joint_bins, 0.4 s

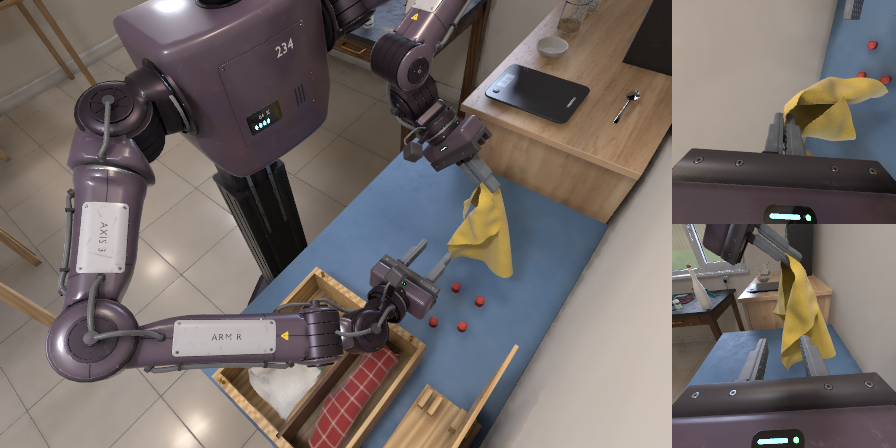R joints 67 43 -102 97 -3 36 57, 442 60 252, -10 98 -17, 100 10 0, 40. L joints 128 36 -130 144 -76 -45 -66, 452 193 334, 79 10 -60, -60 -8 -80, 2. Torso joints 821. Base. Camera 651 -292 901, -48 34 -80, 69 72 -10

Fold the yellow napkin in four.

128 128 128 128 128 128 128 92 128 128 128 128 128 128 128 0 128 128 128 128
